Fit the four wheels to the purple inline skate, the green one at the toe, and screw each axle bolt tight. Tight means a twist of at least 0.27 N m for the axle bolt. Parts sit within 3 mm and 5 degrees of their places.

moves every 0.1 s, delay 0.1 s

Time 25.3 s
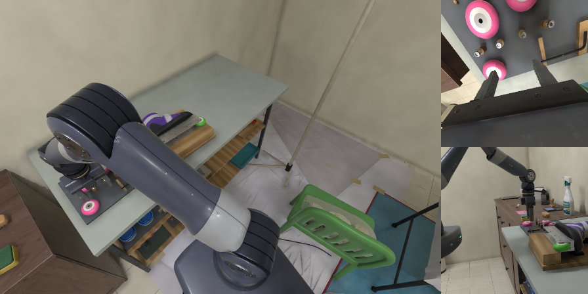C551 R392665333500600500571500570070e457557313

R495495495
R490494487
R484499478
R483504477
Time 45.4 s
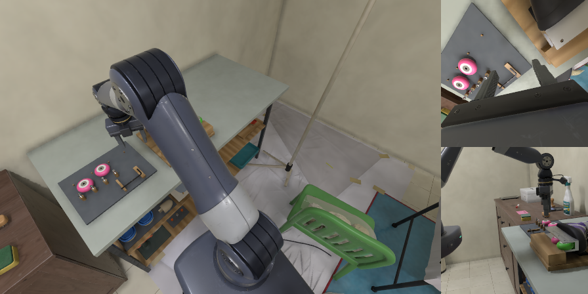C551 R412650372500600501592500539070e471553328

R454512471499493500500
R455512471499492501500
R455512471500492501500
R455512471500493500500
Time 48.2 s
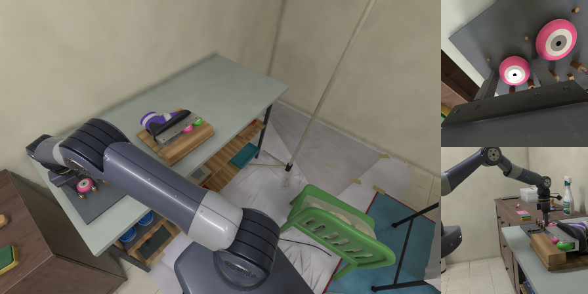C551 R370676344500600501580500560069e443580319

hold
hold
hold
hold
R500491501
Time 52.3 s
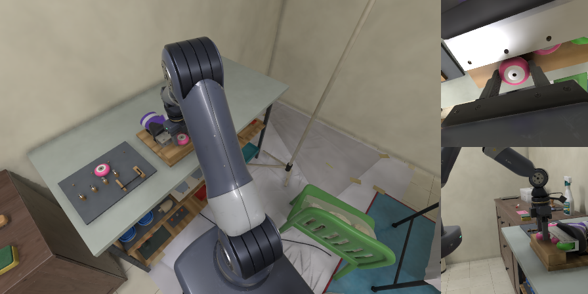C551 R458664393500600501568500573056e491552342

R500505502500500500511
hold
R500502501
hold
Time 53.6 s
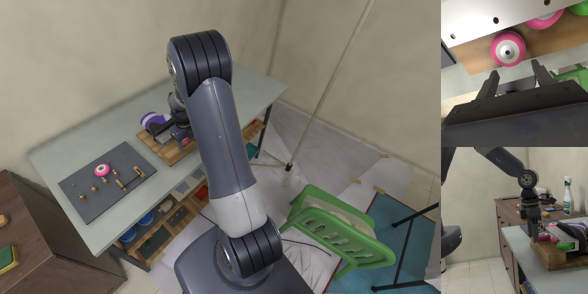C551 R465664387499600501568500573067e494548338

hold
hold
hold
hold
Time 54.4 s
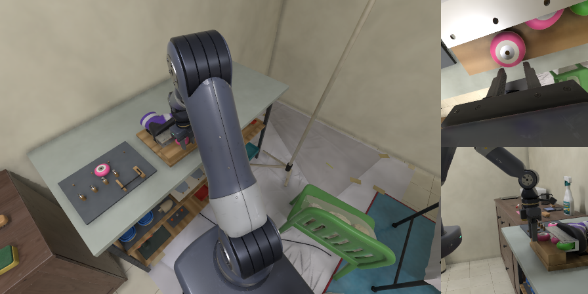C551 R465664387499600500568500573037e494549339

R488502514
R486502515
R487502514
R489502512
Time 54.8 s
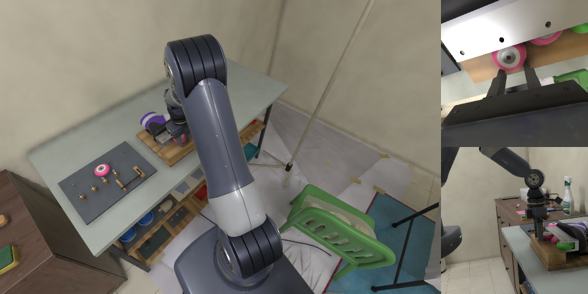C551 R460664392499600500568500573037e491552342

R491502509
R493502508
R496502505
R498502504
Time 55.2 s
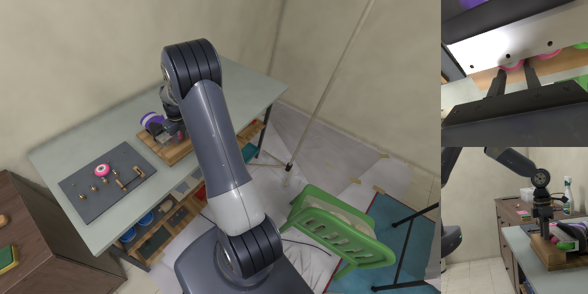C551 R456664395500600500568500573037e490554343

hold
hold
hold
hold
R503493499
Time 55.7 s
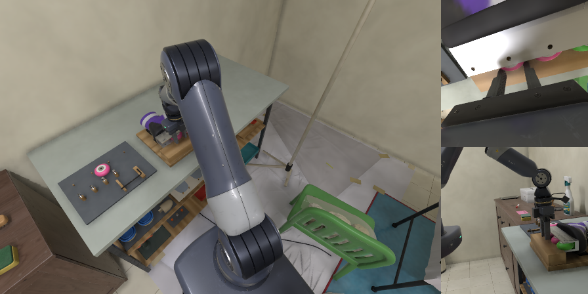C551 R456664395499600500568500573037e490554343

R503482496
R494472493
R480470491500500499534
R466477487
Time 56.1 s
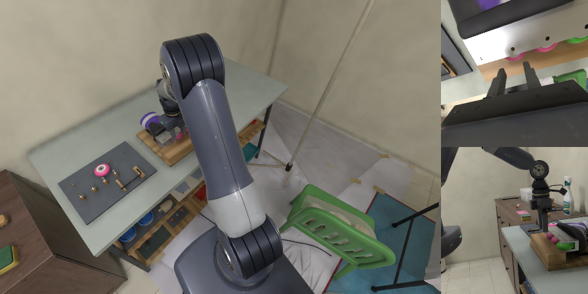C551 R453653392500600501568500573043e490548337

R456487484
R452493482
R451495482
R451499482
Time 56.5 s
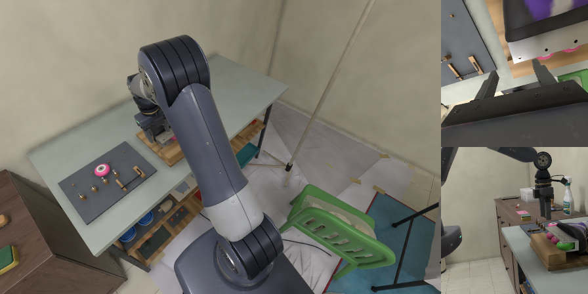C551 R433648384501600501568499573071e482549332

R451504482
R451510481
R452513482
R453515482
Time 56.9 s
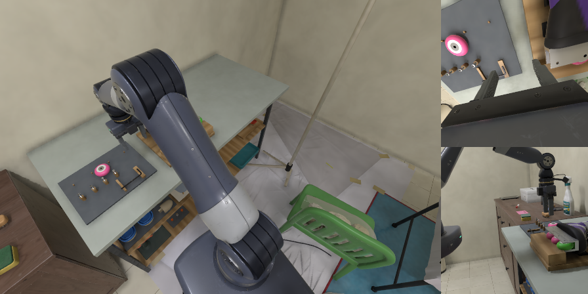C551 R412650375501600501568499573071e471554330

R453515482
R453515482500500501500
R453516482
R455518483
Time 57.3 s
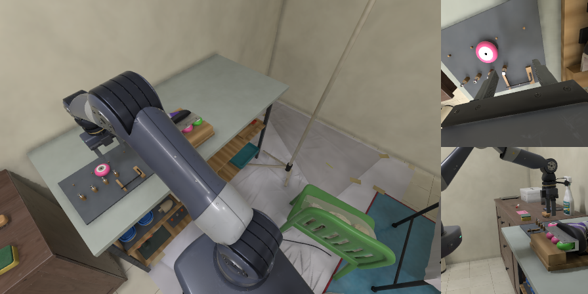C551 R392656366501600501568499573071e459564328

R460521486
R475523491
R489522496
R497514500
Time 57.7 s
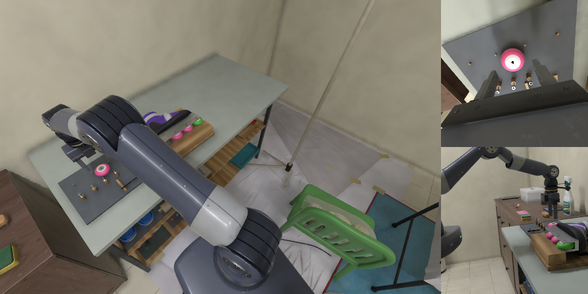C551 R380665361501600501568499573071e451574327

hold
hold
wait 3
R502502501
hold
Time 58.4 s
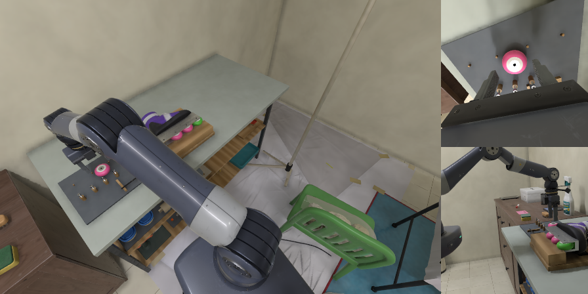C551 R380666361500600501568499573071e450574327

hold
hold
R501513501
R501523501
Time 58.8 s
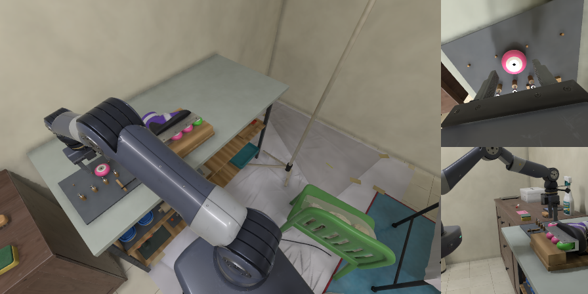C551 R380667361500600501568499573071e450575327

R501527501
R500524501
R500516501
hold
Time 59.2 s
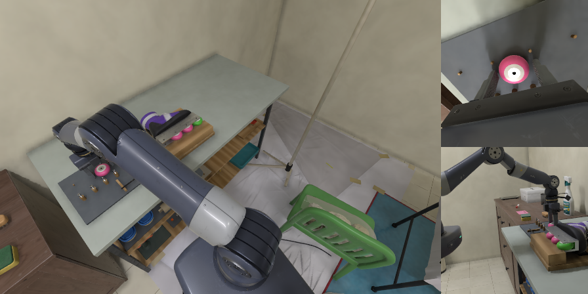C551 R380676361500600501568499573071e448580328

hold
R501501501500500500477
hold
hold
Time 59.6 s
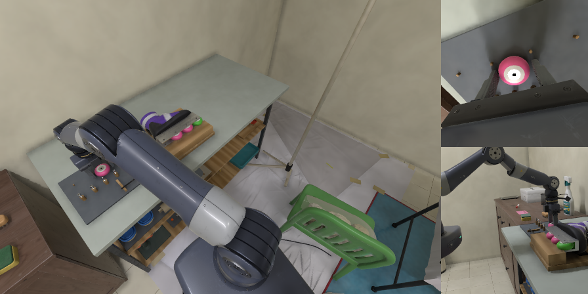C551 R380676361500600501568499573059e448580328

hold
hold
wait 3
R501490501
R502478502
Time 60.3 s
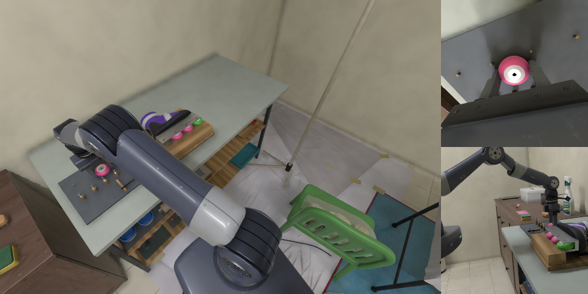C551 R380676361500600501568499573057e448579328

R509466504
R519463507
R535471511499500500500
R547485515
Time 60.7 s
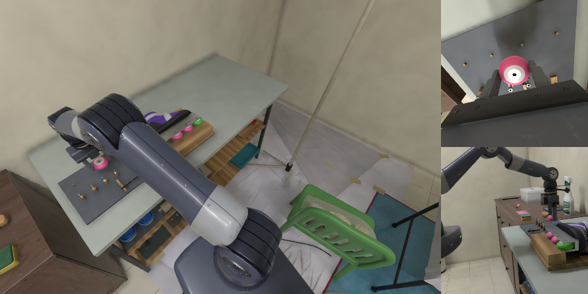C551 R386661363500600501568500573057e456566327

R553492518
R553493518
R554493517
R553493517
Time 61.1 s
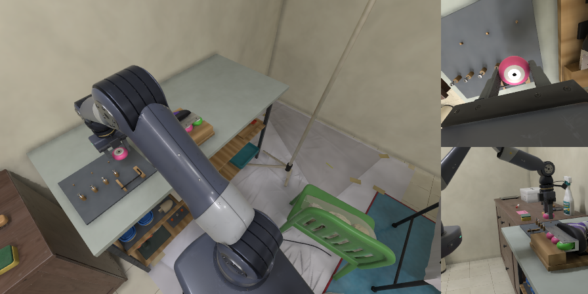C551 R408657370499600500568500573057e470555329

R554493517
R553493517
R553495518
R552500517
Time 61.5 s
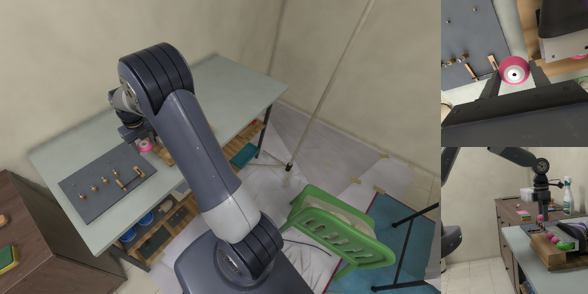C551 R431653377499600500568500573057e482548330

R544512515
R531523511
R516527506
R506525503
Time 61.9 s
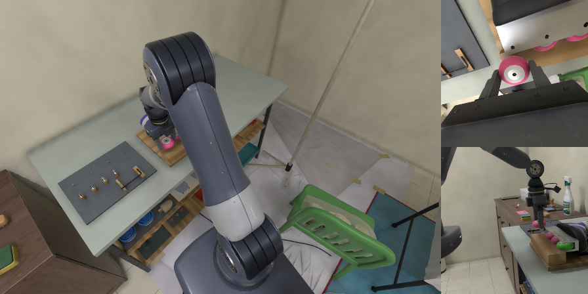C551 R448659382500600500568500573057e487548335

R500516502
hold
hold
hold
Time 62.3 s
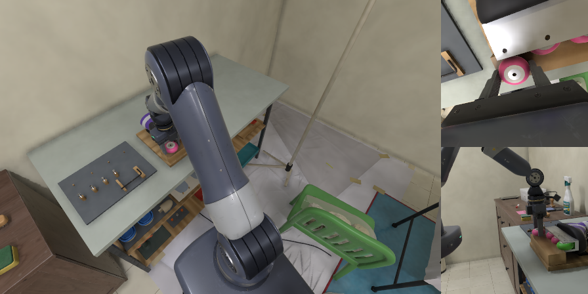C551 R448664382500600501568500573057e486550336

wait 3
R499502501
hold
hold
R500501502
hold
R500503502
R500505501
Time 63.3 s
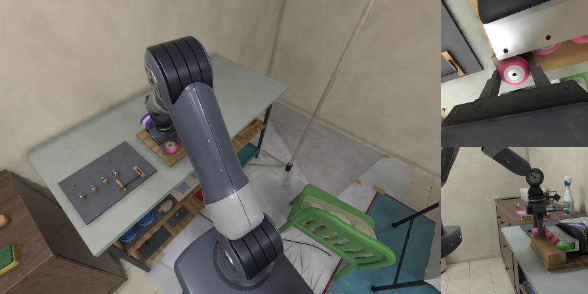C551 R448663382500600501568500573057e486550336

R500506501500499500515
R500504501500499500509
hold
hold
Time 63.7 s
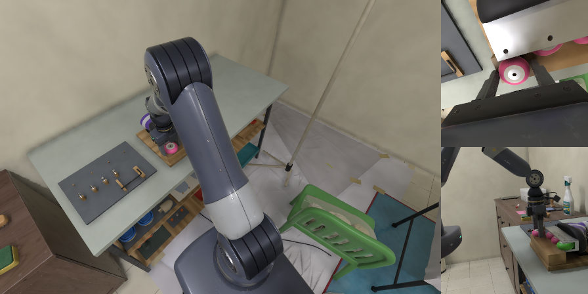C551 R448665382500600501568499574066e485550336

hold
hold
R507501495
R514500489
R517500487
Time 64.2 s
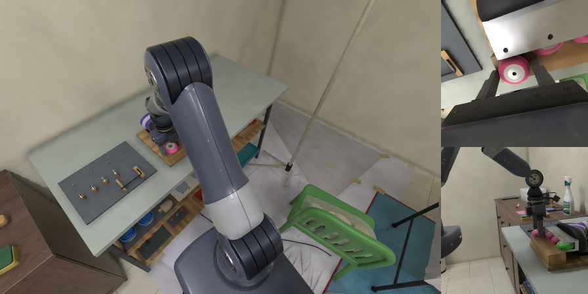C551 R450664380500600501568499574066e487548335

R515501489
R509501494
hold
R500502501
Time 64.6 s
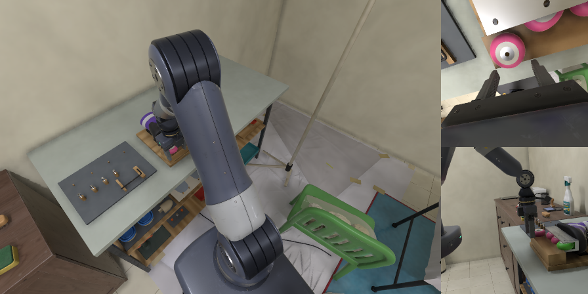C551 R455664376500600501568499573066e489546333

R500502501499500500470
hold
R500502502
hold
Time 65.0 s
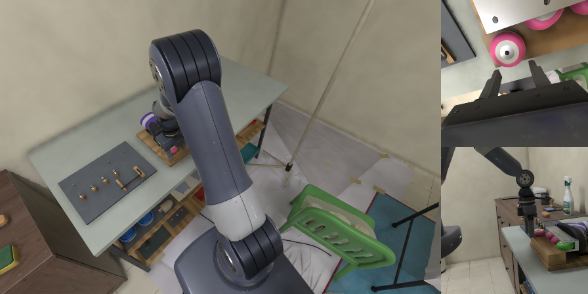C551 R455664376500600500568500573048e489546333

hold
hold
R499502503
R495502506
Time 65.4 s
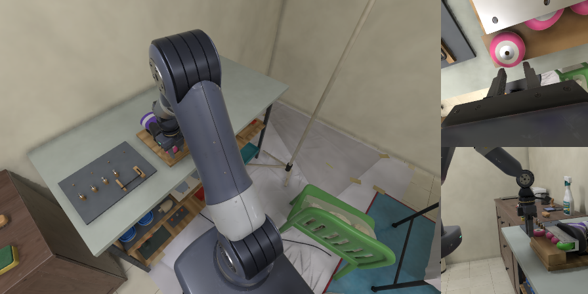C551 R455664376500600500568500573036e489546333

R491502510
R488502513
R486502515
R487502514
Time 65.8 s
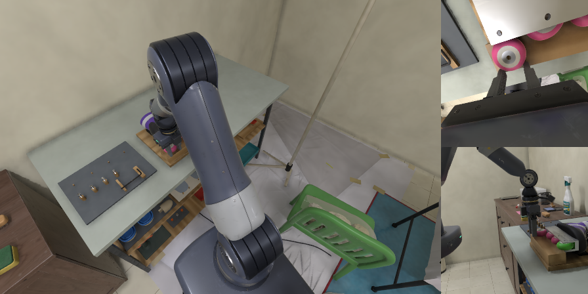C551 R451664379500600500568500573036e487549335

R489501512
R491502509
R493502508
hold
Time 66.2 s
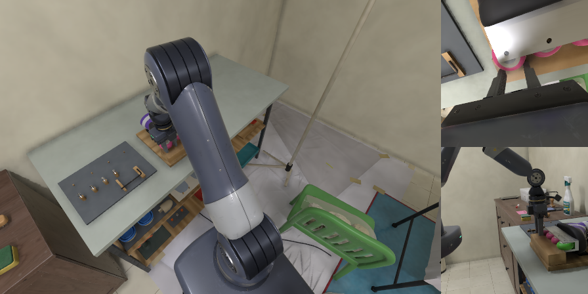C551 R447664383500600500568500573036e485551337

R498502503
hold
hold
R500502502
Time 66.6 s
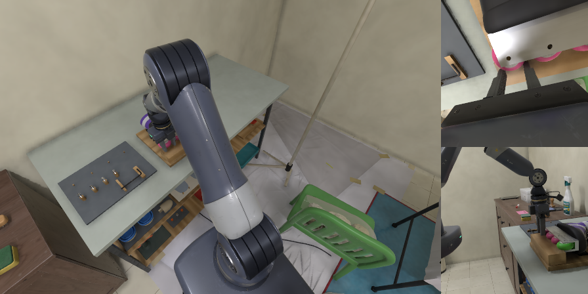C551 R446664384500600500568500573036e485551337

hold
R501500502
R503492499
R503482496
R490477491500501500500
R475478486500502500482
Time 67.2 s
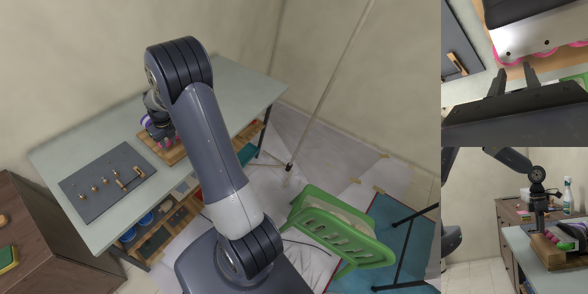C551 R446658382500600500568500573036e486548333

R461489481500502500500
R454501479499502500500
R451509477499502500500
R451511477500503500500
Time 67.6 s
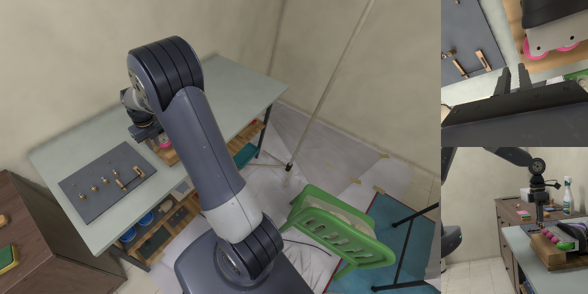C551 R429654373500600500570500571018e478549328

R450511477
R450512477500502501500
R452512478499503501500
R456513480
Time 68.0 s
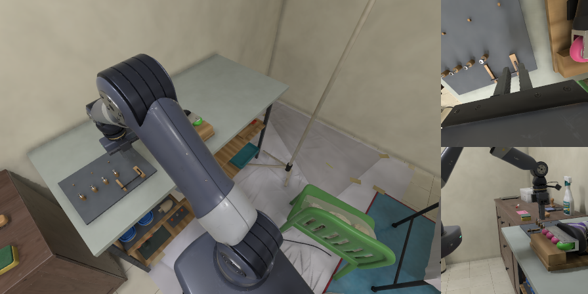C551 R408659363500600501573499568018e466555325

R468516485
R482517492500501500500
R493512498
hold
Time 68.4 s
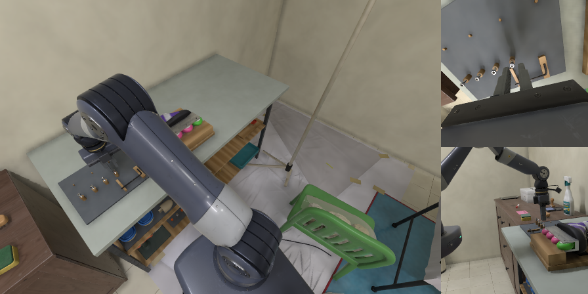C551 R396664357501600500574499567018e459561324

hold
hold
hold
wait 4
R501506502
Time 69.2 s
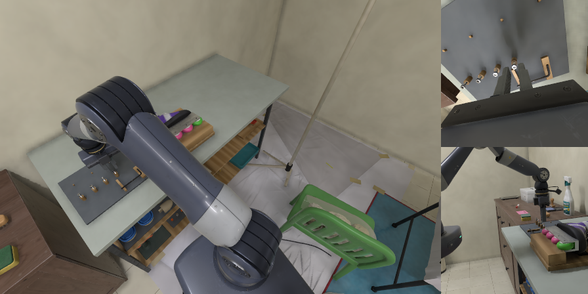C551 R396665356500600500574500567018e459561324

R501510502
R501511501
R500509501
R500506501
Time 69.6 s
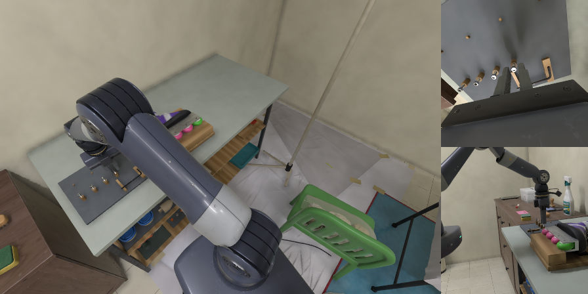C551 R396668357500600500574500567018e458563325

hold
hold
R501502501500500501482
hold
R500501502
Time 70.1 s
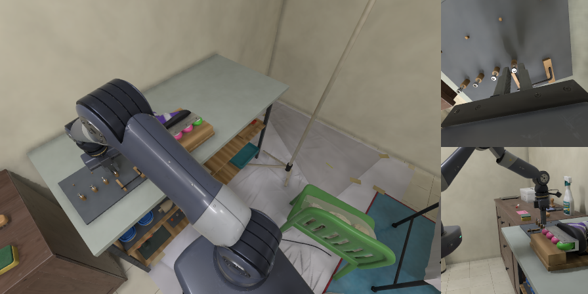C551 R396668356500600501575500567013e458562325

hold
hold
hold
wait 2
R501491501
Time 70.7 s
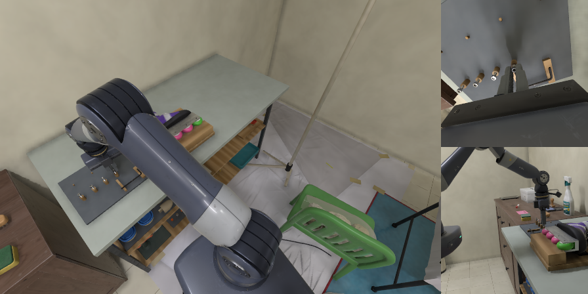C551 R396668357499600501575500567009e458563325

R502479502500501500500
R508468508499504499500
R516465516499506499500
R527473525500506500500
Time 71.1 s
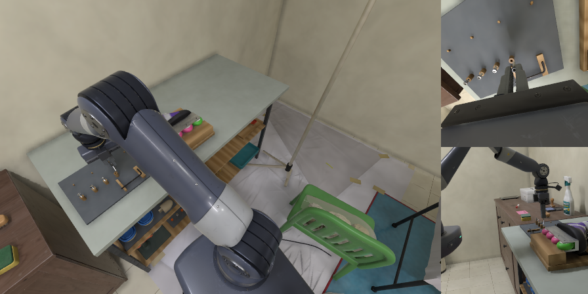C551 R399655360500600500578500563009e464556324

R536485532500506500500
R540491537499506500500
R541492537499506500500
R540492536500506499500
